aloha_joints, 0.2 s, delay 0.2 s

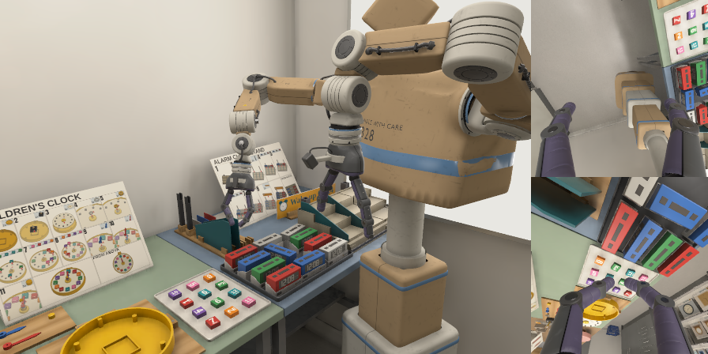R joints 101 52 -123 112 -44 -8 14, 412 -277 171, 26 24 -93, -67 74 1, 13, tips 0 -15 146, 0 14 147. L joints 118 23 -101 105 -83 25 -98, 368 180 339, 0 0 -100, 0 -100 0, 126, tips 0 75 146, 0 -74 147. Torso joints 669. Base. Camera 812 748 636, -42 -86 -29, -89 45 -3
[2.057, 0.393, -1.759, 1.836, -1.456, 0.429, -1.716, 1.00, 0.000, 0.075, 0.146, 0.000, -0.074, 0.147, 1.761, 0.902, -2.147, 1.951, -0.774, -0.134, 0.239, 0.11, 0.000, -0.015, 0.146, 0.000, 0.014, 0.147, 0.669, 0.000, 0.000, 0.000]

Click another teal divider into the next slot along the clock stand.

[2.054, 0.393, -1.761, 1.834, -1.455, 0.427, -1.718, 1.00, 0.000, 0.075, 0.146, 0.000, -0.074, 0.147, 1.770, 1.055, -2.183, 1.702, -0.826, 0.245, -0.596, 0.11, 0.000, -0.016, 0.146, 0.000, 0.015, 0.147, 0.670, 0.000, 0.000, 0.000]
